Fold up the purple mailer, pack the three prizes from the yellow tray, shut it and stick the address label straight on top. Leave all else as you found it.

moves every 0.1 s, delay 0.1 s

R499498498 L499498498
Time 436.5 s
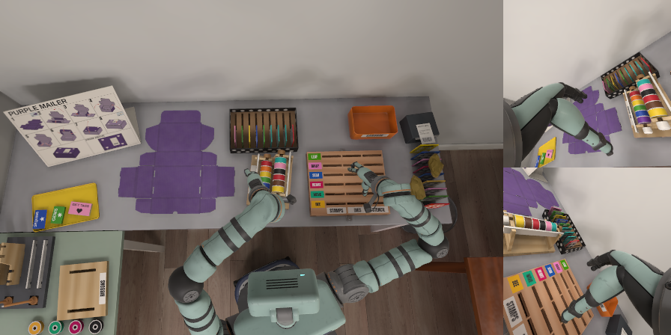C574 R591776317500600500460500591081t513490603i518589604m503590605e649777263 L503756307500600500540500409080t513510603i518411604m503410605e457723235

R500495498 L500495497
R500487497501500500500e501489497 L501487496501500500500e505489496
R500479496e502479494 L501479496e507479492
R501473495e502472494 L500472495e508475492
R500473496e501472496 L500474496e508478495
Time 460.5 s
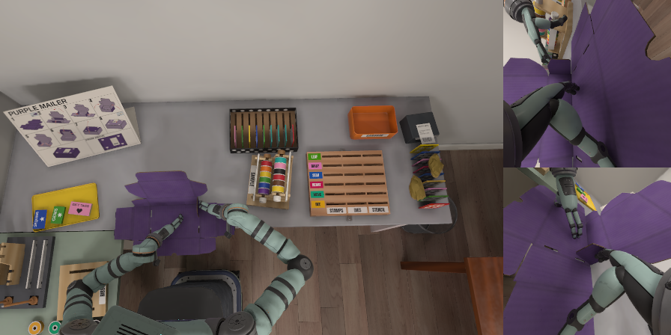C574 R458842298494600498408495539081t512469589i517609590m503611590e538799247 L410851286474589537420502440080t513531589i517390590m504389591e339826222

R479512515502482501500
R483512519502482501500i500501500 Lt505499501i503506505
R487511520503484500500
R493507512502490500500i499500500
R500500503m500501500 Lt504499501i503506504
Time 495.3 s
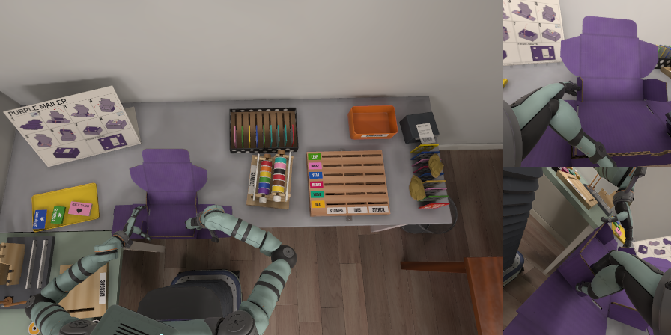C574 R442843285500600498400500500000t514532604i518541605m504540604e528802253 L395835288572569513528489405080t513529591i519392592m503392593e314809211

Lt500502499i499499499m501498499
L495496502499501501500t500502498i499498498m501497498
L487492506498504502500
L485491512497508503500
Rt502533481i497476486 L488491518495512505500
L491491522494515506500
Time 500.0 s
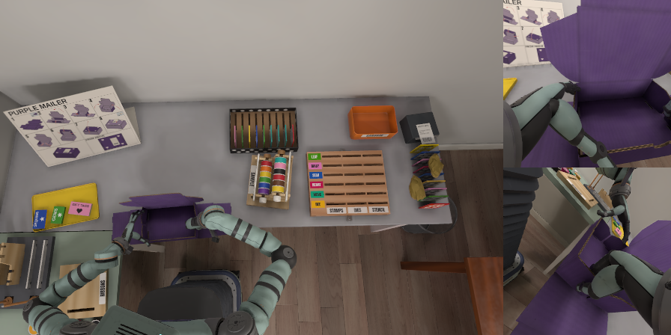C574 R442843285500600498400500500000t513532604i518541605m503541605e528802253 L395834283569571515531491405080t513531589i518392592m502388590e313808208

Li492498498m504504503
L501504500501499499500
L502507499506497499500i492498497m504505503
L503509499508496498500i492498497
L503509499509496498500
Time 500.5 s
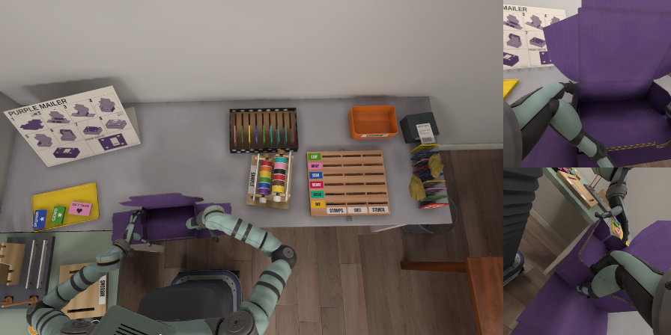C574 R442843285500600498400500500000t513532604i518541605m503541605e528802253 L395836283569568524534499406080t515531589i518392591m502387589e316813203

R500501500500501500500 L503508502506499499500t498500500i492497496m505506503e508511491
R500501500500503500500 L503508507502502499500t497500500i492496496m505506504e502502504
R500501501500504500500 L502507511501502500500t495500500m505507504e500499509
R500501501500505500500 L501506511500502500500t493499501i491496496e500498509
L502506508500501500500t490499501i491495495m504508504
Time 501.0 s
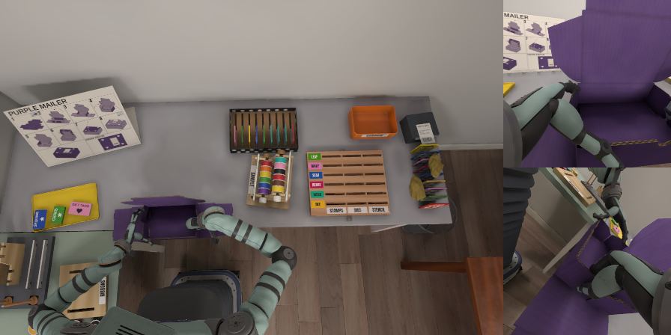C574 R442843285500600499400500506000t512531604i518540605m503541605e529802252 L396836285571566524529503404080t520532588i518392591m503387589e315812205

R500500500 L501506505t489499501m504509505
Lt488499501
Lt486498501i491494494m504510505
Lt485498501
Li491493494m504511505
Lt483497501
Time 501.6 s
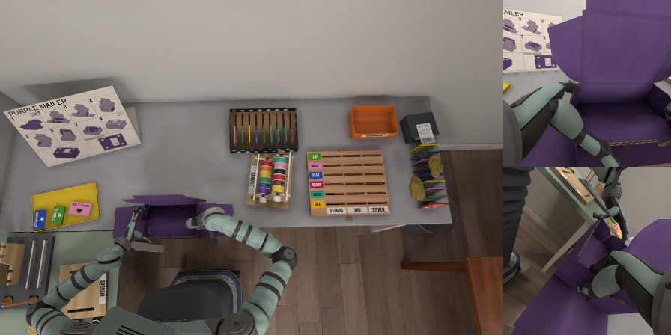C574 R442843285500600499400500506000t512531604i518540605m503541605e529802252 L396836286571566523529503404080t518532588i518392591m503387589e314811206

Rt506533481 Lt483497501i491493493m504512506
Lt482497500i491493492
Lt483497500i491492492
Lt483497499m504513506
Rt503520492i498487494m501493497 L500507503502499500500i490492491
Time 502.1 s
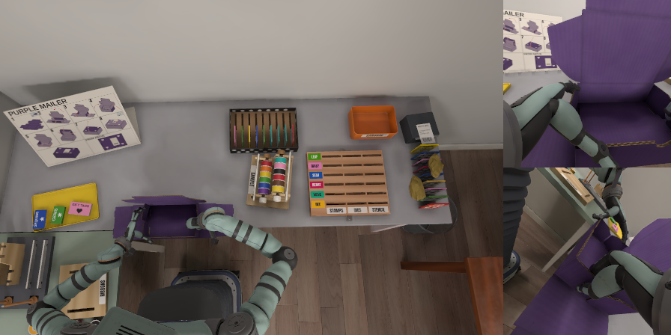C574 R442843285500600499400500506000t512531604i518540605m503541605e529802252 L396836286571566523529503404080t515531589i518391591m503387589e315812206

Rt500502500i500499500m500499500 Lt483497499m504514506
Rt500499500i500501500m500501500 Lt484497500i490491491m504515507
R500501500t500499499i500501500m500502499 Lt485497500
Rt500499499i500504501m500502500 Li490491491m504516507
Rt500498499i500504500m500503500 Lt485497500
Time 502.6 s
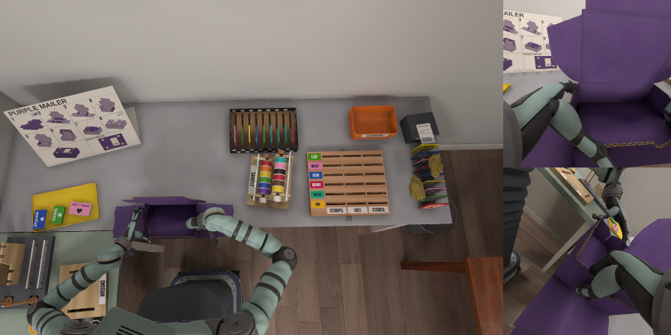C574 R442843285500600499400500506001t512529604i518541605m504543605e529802252 L396836286571566523529503404080t513531588i518391591m503387589e315812206

Rt500493500i500513500m499510500 Li490491490
Rt500488500i500520499m500513500 Li490490490m504517507
Ri500520497m500514500
Rt501495500i500511499 Lm505518507
Li490490489
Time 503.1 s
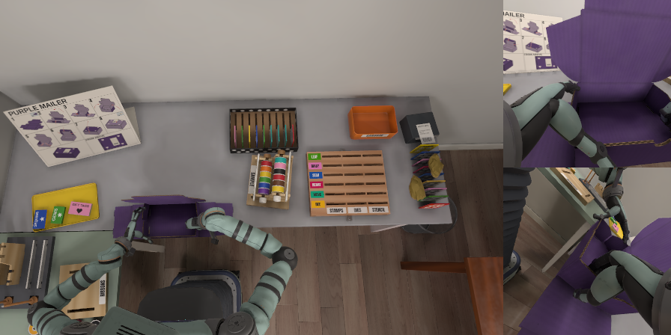C574 R442843285500600499400500506028t512518604i518560604m504557605e529802252 L396836286571566524529503404080t513531588i518391591m503387589e315812206

Ri500499501 Lm505519508
Rt500501500 Lm505520508
hold
Li490489488
Lm505521508
R499494501
R499483501 Lm505522508
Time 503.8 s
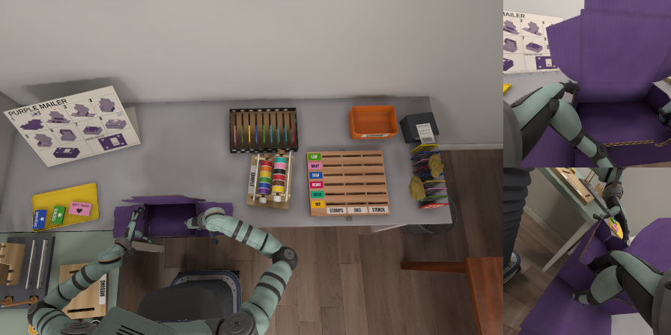C574 R442842285500600499400500506029t513519604i518560605m504560605e529802252 L396836286571566524529503404080t513531588i518391591m503387589e315812206

R500475500 Lt486497500i489489487
R499472500 Lt487497501i489488487m505523508
R508475502500501500500t500498500i500502500m500503500
R526479503 Li489488487
R539488501500503500500t500495500i500505500m500505500e531489482 Lt487497501m505524509
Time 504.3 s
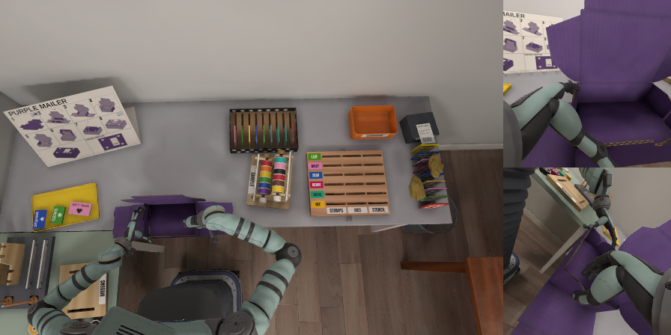C574 R448829286500600499400500507032t513517604i518561605m504562605e535793254 L396836286571566524529503404080t514531589i518391590m503387589e315812206

R543501493500509500500e535496470 Lt487497500
R541511484500511501500t500495500i500505500m500504500e536500461 Lt487498500i489488486m505525509
R537518474500510502500t500496500m500503500
R530524467501508505500t500495500i500504500m500504500 Lt488498500i489487486m505526509
R523528465502506508500t500496500i500504500m500504500
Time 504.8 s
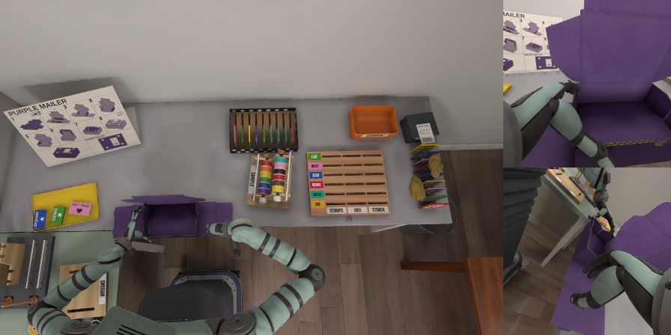C574 R469836275495600501403495524043t512511604i518567605m504567605e554793231 L396836286571566524529503404080t513531589i518391590m503387590e315812206

R517534469503505511500t500496500i500504500m500504500
R511542479503506512500t500496500i500504500m500504500
R507547489504507512500t500496500i500503500m500504500 Lt496499500i501507507m500489497
R505549496504507512500t500496500i500503500e488532465 Li504511512m499483494
R502542508504506510500m500502500 Lt500499500i504512512m499481493
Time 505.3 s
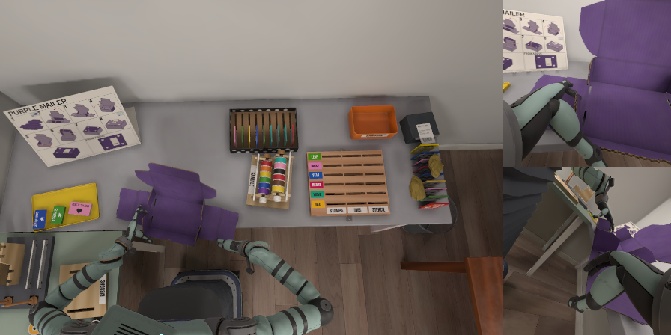C574 R474859266473596510411471534056t512506604i518573605m504575605e556805205 L396838287571566525529504405080t504530589i514383583m506402596e316813205

R499526528504503509500m499499501 Lt504501500i503507506m498484493
R498503536504500509500 Lt508502500i502503503m497489494
R501479523504497509500 Lt508502500
R503463509503494509500 Lm499501500
R504457506503493507500m498502500 L500498497m500503502
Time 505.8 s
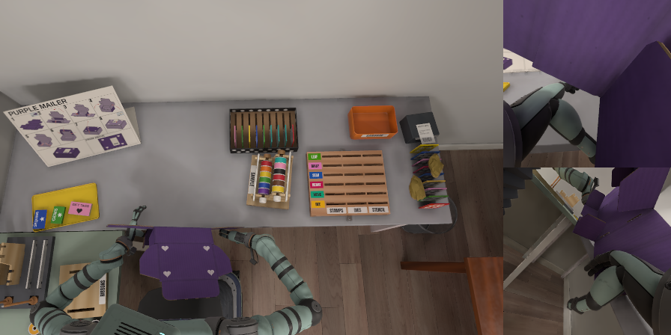C574 R474855278454588515417452528056t512504604i518574605m505571606e551812206 L396838287571566525530504405080t512531589i518389590m503387589e316813205

R501458508501491504500m497504500
R497459511500490501500m497504500
R492461513499489498500m500501499
R488463514499488496500
R484465516499489495500m501499500
